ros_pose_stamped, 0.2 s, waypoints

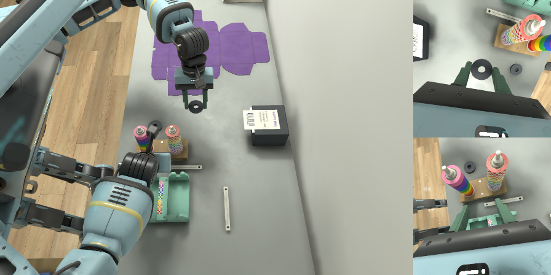R 424 -30 116, 0 58 -81, 100 0 0, 58. L 540 149 128, 1 -25 -97, -100 0 0, 46. Base. Camera 574 -431 882, 0 52 -85, 100 -1 -1
right_pose: {position: {x: 0.4236, y: -0.0298, z: 0.1161}, orientation: {x: -0.672, y: -0.674, z: -0.217, w: 0.215}}
right_gripper: {position: 0.0579}
left_pose: {position: {x: 0.5395, y: 0.1494, z: 0.1281}, orientation: {x: 0.702, y: -0.700, z: 0.092, w: 0.089}}
left_gripper: {position: 0.0465}
base: {forward: 0.0000, left: 0.0000, turn_left: 0.000}

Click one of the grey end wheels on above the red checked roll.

right_pose: {position: {x: 0.4236, y: -0.0297, z: 0.1163}, orientation: {x: -0.673, y: -0.674, z: -0.217, w: 0.215}}
left_pose: {position: {x: 0.5063, y: 0.1221, z: 0.1516}, orientation: {x: 0.702, y: -0.701, z: 0.091, w: 0.091}}
left_gripper: {position: 0.0339}
base: {forward: -0.0001, left: 0.0002, turn_left: 0.000}
